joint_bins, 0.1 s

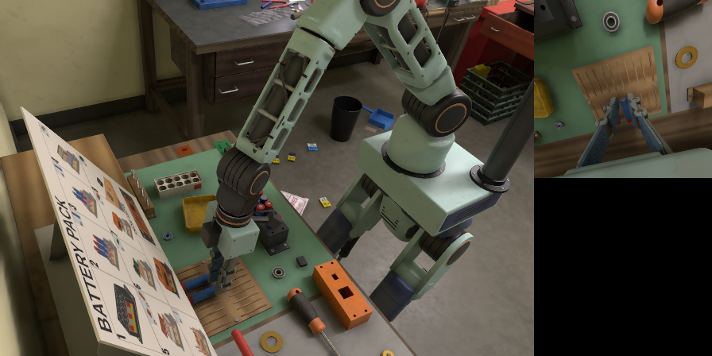R joints 11 39 17 107 -22 29 21, 542 18 45, 13 0 -99, 1 100 0, 20. Torso joints 372. Base. Camera 790 469 795, -44 -60 -67, -85 51 11

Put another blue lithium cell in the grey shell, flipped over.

127 129 127 128 127 126 129 37 128 128 128 128
